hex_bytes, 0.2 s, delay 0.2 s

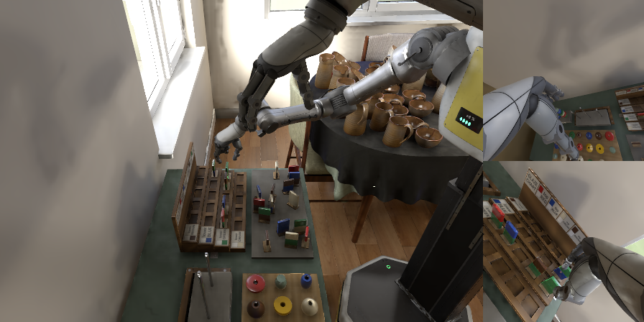R -79 763 937, -5 100 9, -96 -3 -27, 24, tips 14 23 134, 16 80 135, 7 46 78, -11 43 71. L 53 290 490, 0 100 0, 91 0 41, 104, tips 9 10 133, 25 -112 135, 6 -113 135, -11 -113 131. Base. Camera 888, -2 64 77, 100 3 0

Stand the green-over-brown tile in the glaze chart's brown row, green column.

92C7F87DE7C078E504B56800800800800800800800800800800800800800800800800800800000800800800800800800800800800800800800800800800
